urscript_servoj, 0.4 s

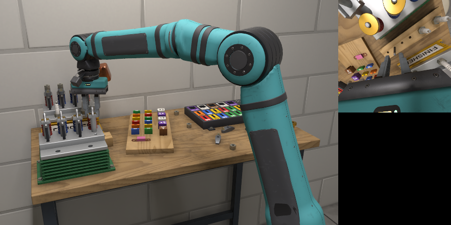R joints -24 14 84 0 82 55, 737 309 125, 0 0 -100, 51 86 0, 24. Base. Camera -335 613 531, 82 -46 -35, -49 -87 0
servoj([-0.4274, 0.2508, 1.4611, 0.0039, 1.4280, 0.9677])
rq_move(198)
set_base([0.000, 0.000, 0.0000])

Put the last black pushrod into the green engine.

servoj([-0.4277, 0.2519, 1.4807, 0.0019, 1.4051, 0.9688])
set_base([0.000, 0.000, -0.0002])
